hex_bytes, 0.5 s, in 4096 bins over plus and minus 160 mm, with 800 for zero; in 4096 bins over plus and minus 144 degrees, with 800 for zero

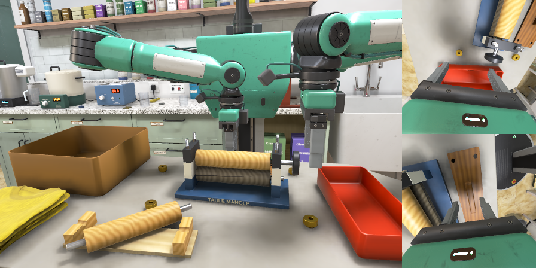R 74 267 733, -1 100 1, 28 -1 96, 51. L 206 192 497, 0 100 0, 27 0 96, 96. Base. Camera 334, -1 29 96, 100 5 0

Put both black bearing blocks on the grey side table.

A5B47B4128008008003B8AEAB137418008008001FB800800800
